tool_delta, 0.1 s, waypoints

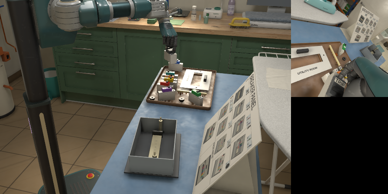R 128 525 1460, 1 100 0, 37 0 -93, 26, tips 15 17 124, 15 72 125, 6 45 63, -10 42 56, -22 42 51. Base. Camera 695, 0 48 88, 100 1 0

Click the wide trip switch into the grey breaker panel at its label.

R458612492501499473484t501517497i502484496m500500500r499500499l501499500 B500500499
